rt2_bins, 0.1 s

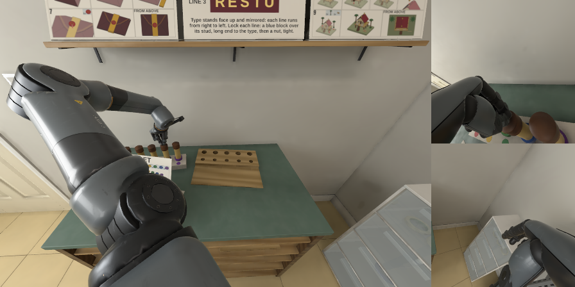R 542 -209 430, 0 0 -100, 100 0 0, 96, tips 17 -13 122, 29 106 123, 6 107 125, -18 107 121. L 268 739 167, 2 2 -100, 18 -98 -1, 0, tips 16 -44 122, 24 -50 124, 6 -47 122, -14 -43 56. Base. Head 52 37. Camera 102 64 635, 49 63 -60, 79 -62 0

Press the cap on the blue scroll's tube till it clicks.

0 128 128 128 128 128 128 0 128 128 128 128 128 128 128 128 128 128 128 128 135 124 135 128 128 128 255 128 128 128 128 128 128 128 128 128 128 128 128 128 128 128 128 128
